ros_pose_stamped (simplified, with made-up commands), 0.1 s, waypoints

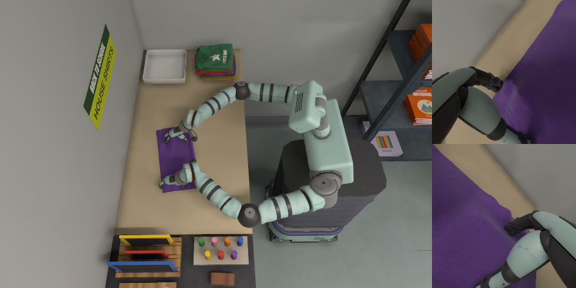R 755 -112 811, 2 0 -100, 100 1 2, 81, tips 12 -10 103, 18 90 104, 3 90 105. L 757 124 811, 2 0 -100, -100 3 -2, 81, tips 13 6 103, 18 -89 104, 3 -90 106. Base. Camera 543 697 2129, 1 -52 -86, -100 0 -1
right_pose: {position: {x: 0.7551, y: -0.1123, z: 0.8114}, orientation: {x: 0.702, y: 0.712, z: 0.007, w: 0.009}}
right_gripper: {position: 0.0806}
right_thumb: {thumb_x: 0.0124, thumb_y: -0.0095, thumb_z: 0.1032}
right_index: {index_x: 0.0180, index_y: 0.0897, index_z: 0.1040}
right_middle: {middle_x: 0.0034, middle_y: 0.0903, middle_z: 0.1052}
left_pose: {position: {x: 0.7570, y: 0.1245, z: 0.8113}, orientation: {x: -0.697, y: 0.717, z: -0.008, w: 0.007}}
left_gripper: {position: 0.0806}
left_thumb: {thumb_x: 0.0126, thumb_y: 0.0060, thumb_z: 0.1027}
left_index: {index_x: 0.0178, index_y: -0.0894, index_z: 0.1040}
left_middle: {middle_x: 0.0028, middle_y: -0.0903, middle_z: 0.1055}
base: {forward: 0.0000, left: 0.0000, turn_left: 0.000}

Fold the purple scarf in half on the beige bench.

right_pose: {position: {x: 0.7429, y: -0.1158, z: 0.8096}, orientation: {x: 0.694, y: 0.720, z: 0.010, w: 0.005}}
right_gripper: {position: 0.0803}
right_thumb: {thumb_x: 0.0118, thumb_y: -0.0095, thumb_z: 0.1032}
right_index: {index_x: 0.0179, index_y: 0.0898, index_z: 0.1042}
right_middle: {middle_x: 0.0034, middle_y: 0.0895, middle_z: 0.1054}
left_pose: {position: {x: 0.7508, y: 0.1219, z: 0.8075}, orientation: {x: -0.696, y: 0.718, z: -0.009, w: 0.008}}
left_thumb: {thumb_x: 0.0139, thumb_y: 0.0052, thumb_z: 0.1033}
left_index: {index_x: 0.0178, index_y: -0.0903, index_z: 0.1042}
left_middle: {middle_x: 0.0032, middle_y: -0.0904, middle_z: 0.1052}
base: {forward: 0.0001, left: 0.0007, turn_left: 0.000}
